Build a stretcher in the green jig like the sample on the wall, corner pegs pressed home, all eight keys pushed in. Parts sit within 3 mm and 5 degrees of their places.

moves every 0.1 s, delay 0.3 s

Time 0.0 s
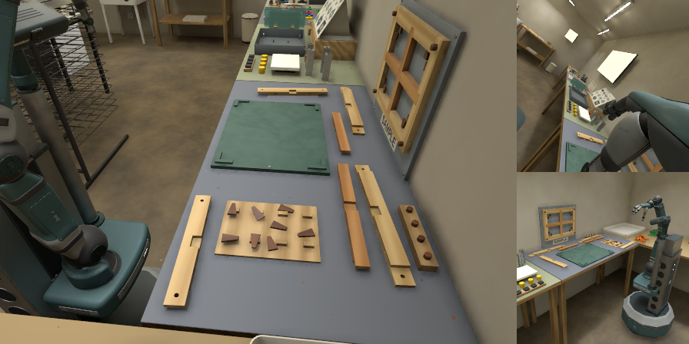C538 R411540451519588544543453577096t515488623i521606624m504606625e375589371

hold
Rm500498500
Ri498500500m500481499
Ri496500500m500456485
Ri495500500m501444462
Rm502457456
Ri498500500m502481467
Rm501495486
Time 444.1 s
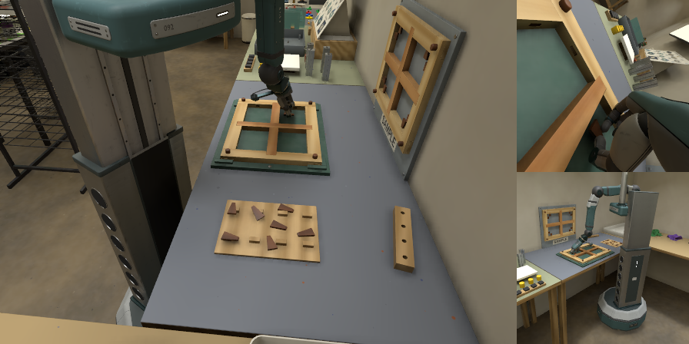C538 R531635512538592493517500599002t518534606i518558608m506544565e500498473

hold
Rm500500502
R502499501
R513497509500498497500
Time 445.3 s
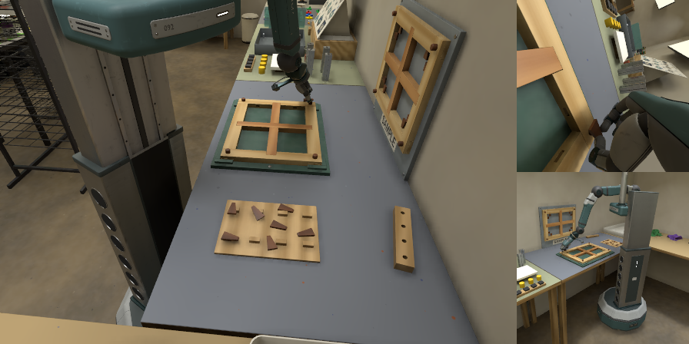C538 R553627527554584496506500600003t518534606i519558608m506544566e502501471

Rm500500501
hold
R499503500m500500502
R499506500
R499507500
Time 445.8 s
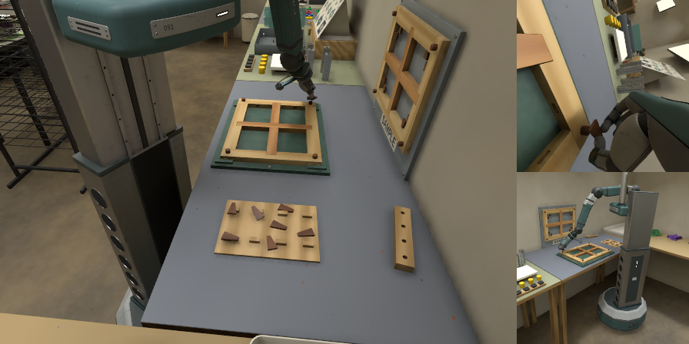C538 R554627528555584497505500600003t518533607i518558608m506544565e502502471

R500505500
hold
hold
hold
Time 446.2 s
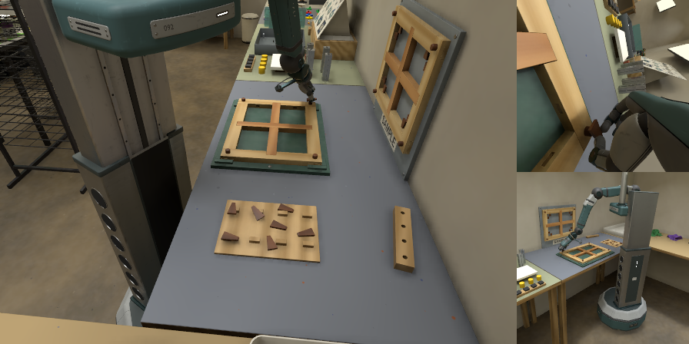C538 R553629528555584497505500600003t518533607i518558608m506544566e502504470

Rt500501499i500499499
Rt499500500i500499500
Rt500498500i500502500
Rt500495501i499504500
Rt500492501i499510500m500500502
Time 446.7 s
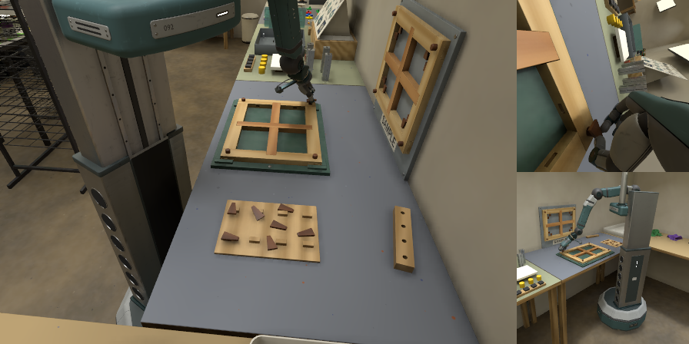C538 R553630528555584497505500600003t518534606i518558608m506544566e502505470

Rt500494501i499508500
Rt500497500m500499505
Rt500500499m500499505
R499497500t500500499m500500505
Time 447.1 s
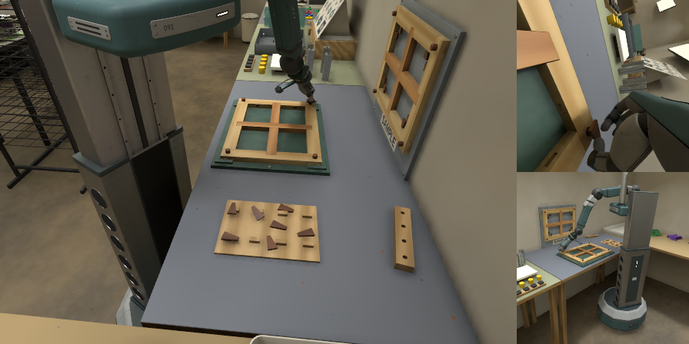C538 R553630528555584497505500600012t517528607i518564608m506544567e502504470

R499491500
R500487500
R500485500m500500501
R500488499500500500500
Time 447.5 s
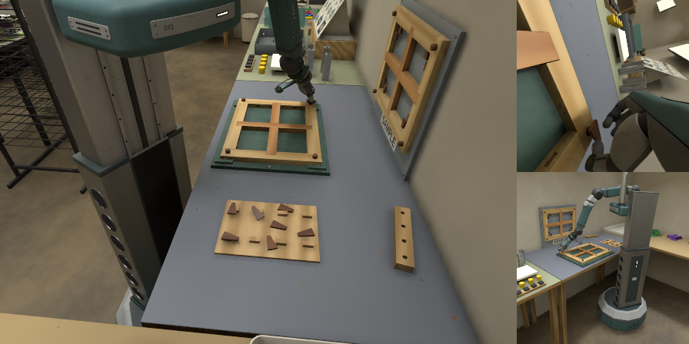C538 R553629528555584497505500600014t517526606i517568608m506543573e502503471

hold
hold
hold
Rt500500501i500501502
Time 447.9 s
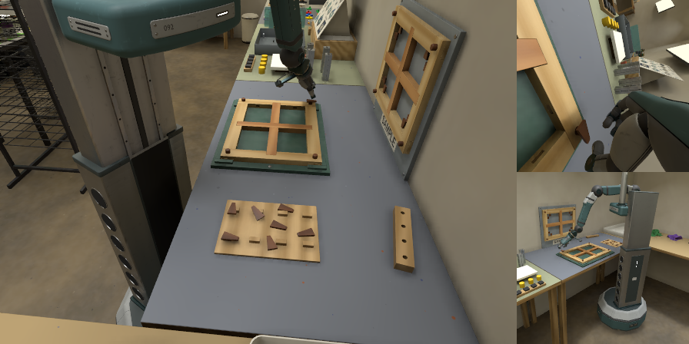C538 R553624528555584497505500600015t517526606i517568608m506544574e502498471

Rt500494509i498508511
Rt500481517i497523517
Rt499469516i498530513
Rt501469508i500525505
Rt498480501i501516499
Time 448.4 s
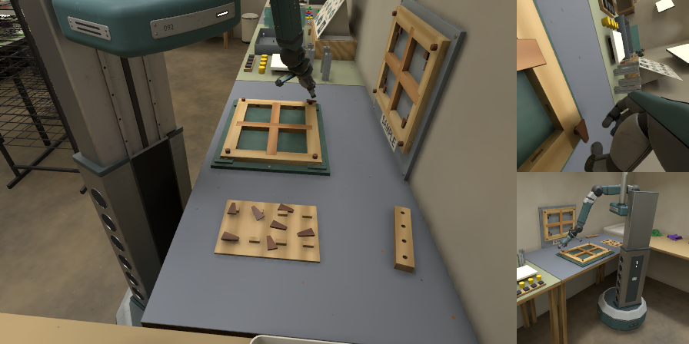C538 R553624528555584497505500600026t517520615i515578620m506544574e502498471

Rt498490498
hold
hold
R496504500500502504500t500513501i500489502
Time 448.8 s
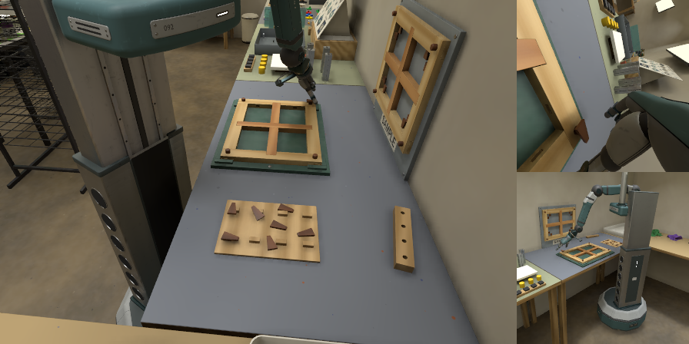C538 R553624528555584497505500600070t516489624i515605624m506544574e502498471

R493510500500505507500t500516502i500489502
R493512500500504506500t500515501i500487501
R495511500500503504500t500511500
R498506500t500510500
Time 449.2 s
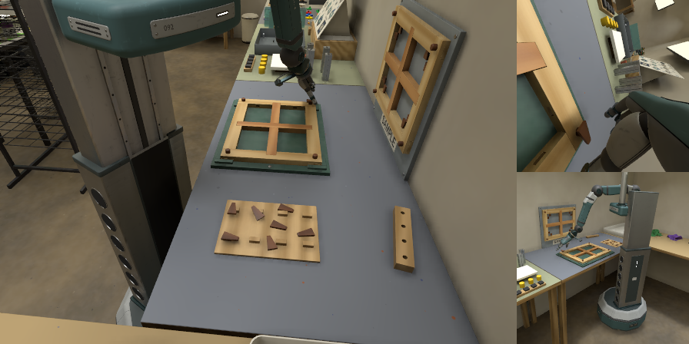C538 R552626528550586496509500600057t515498625i515595627m506544574e502499471

Rt500512500i500494499
Rt500511500i500490500
Rt500510500i500489500
Rt500509500i500489500
